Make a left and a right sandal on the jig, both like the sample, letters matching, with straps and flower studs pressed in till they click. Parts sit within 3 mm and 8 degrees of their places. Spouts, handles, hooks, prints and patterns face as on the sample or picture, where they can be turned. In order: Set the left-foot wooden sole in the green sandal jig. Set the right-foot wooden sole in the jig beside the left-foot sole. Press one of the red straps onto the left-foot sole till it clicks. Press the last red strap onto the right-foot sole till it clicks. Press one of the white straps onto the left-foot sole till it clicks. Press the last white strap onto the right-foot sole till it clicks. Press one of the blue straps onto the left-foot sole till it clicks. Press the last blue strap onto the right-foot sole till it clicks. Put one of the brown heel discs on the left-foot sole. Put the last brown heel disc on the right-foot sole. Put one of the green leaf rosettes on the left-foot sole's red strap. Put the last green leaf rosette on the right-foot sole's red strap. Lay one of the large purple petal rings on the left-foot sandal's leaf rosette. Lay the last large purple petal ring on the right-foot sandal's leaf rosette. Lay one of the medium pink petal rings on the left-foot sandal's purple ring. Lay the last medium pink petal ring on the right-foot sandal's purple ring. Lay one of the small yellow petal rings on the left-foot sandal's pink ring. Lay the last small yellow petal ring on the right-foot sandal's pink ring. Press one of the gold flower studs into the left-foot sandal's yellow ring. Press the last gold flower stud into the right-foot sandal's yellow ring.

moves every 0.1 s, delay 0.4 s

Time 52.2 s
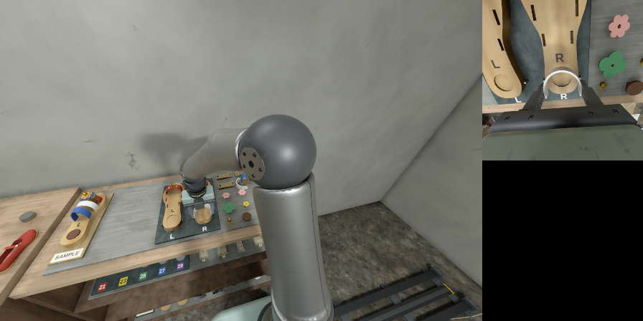C537 R461644346500600500597500525068e512532293

hold
hold
hold
hold
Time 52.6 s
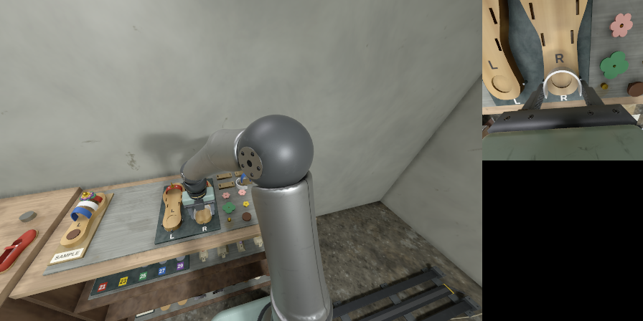C537 R461645346500600500597500525081e511532294

hold
R500497501493500498500e501505513
R500495501485500496503
R500495502477500494500
R499496501473500493500
R499498502471500493500
R500499502471500493500
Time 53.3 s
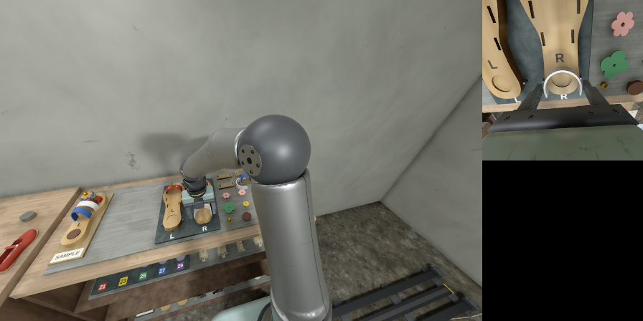C537 R461644346503600492597499525081e511533296

R499501501477500495500
R500504501485501496500
R500503500493501498500
R500501500498500499467
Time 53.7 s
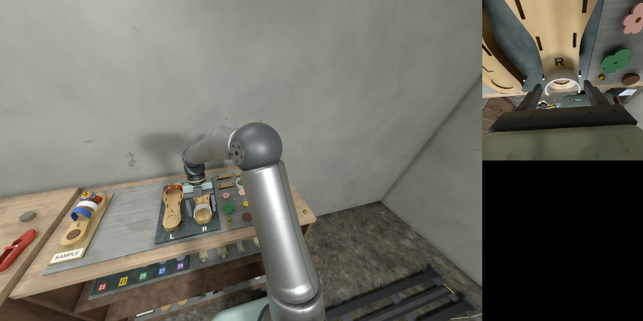C537 R461642347512588454597500525084e507543314

hold
R500500500500500500500
hold
hold
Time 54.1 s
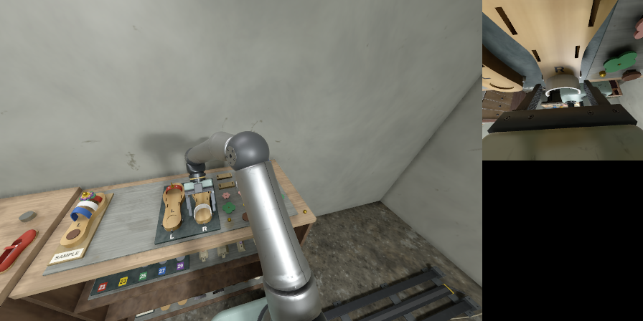C538 R461644347516577438597500524084e504554325

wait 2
R500495500
R500488500
R499484500501500501500
R496485502504500501500
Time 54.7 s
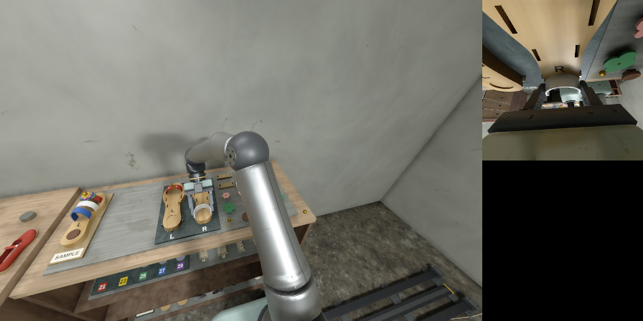C537 R461643347516577438597500525067e504554325

R489490506513500503500
R481495511522500505500
R475499514529500507500
R472501516532499509500
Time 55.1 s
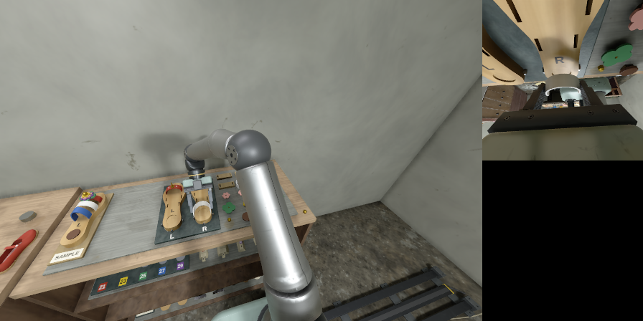C537 R460638347515578439597500525067e504552323

R472501517534499509500
R472501518534500508500
R471500518534500508500
R471499517534500509500
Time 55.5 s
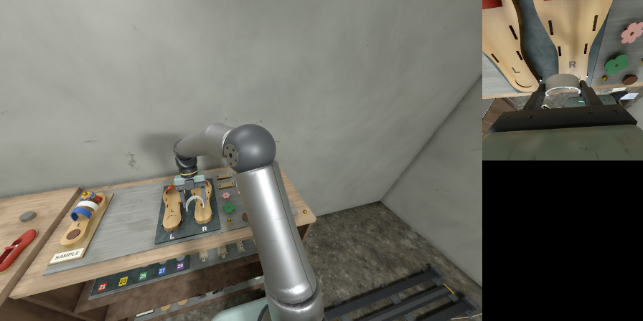C537 R451637352508595469597500525067e504544313

R472497517534500509500
R473497516533500508500
R476498513529500508500
R479501510524499507500
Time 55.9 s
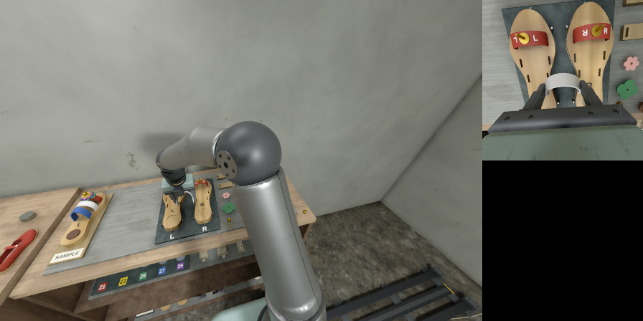C537 R439637360496598520597499525067e503536299

R482503509521499505500e469509478
R487507506515500504500e472511485
R493509504509500503500
R497506502504500501500
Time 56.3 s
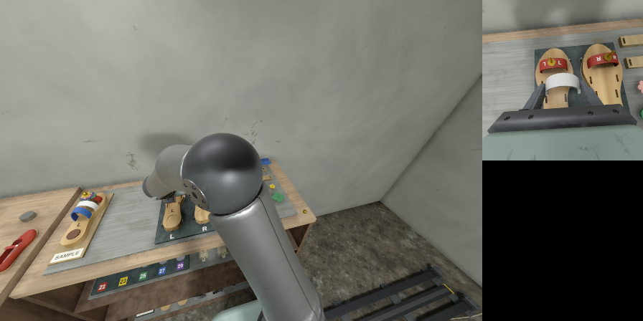C537 R428636366485578560597500525067e494535287

hold
hold
hold
hold
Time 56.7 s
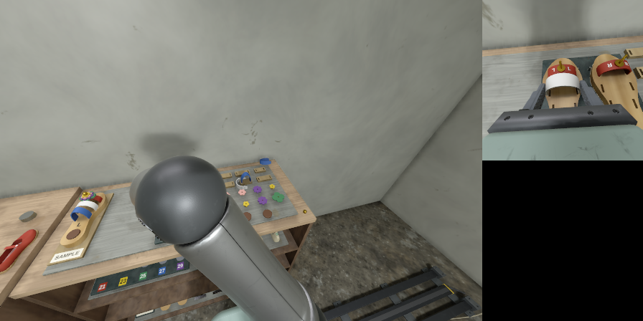C537 R423639368480565574597500526067e483539280

R501504501502500500500
R501508501504500501500
R500511500
R500513499
R501514500
